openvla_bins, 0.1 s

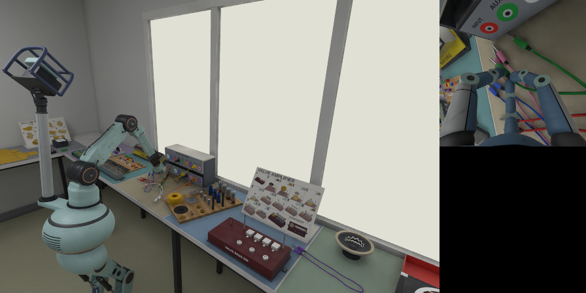R -479 210 1940, -1 52 85, -5 85 -52, 10, tips 0 -25 147, 7 -1 142, -8 -1 143. Base. Camera 857, 2 -95 -31

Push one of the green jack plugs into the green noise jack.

126 117 112 128 135 133 22 128 128 128 128 128 128 128 128 128 128 128 128
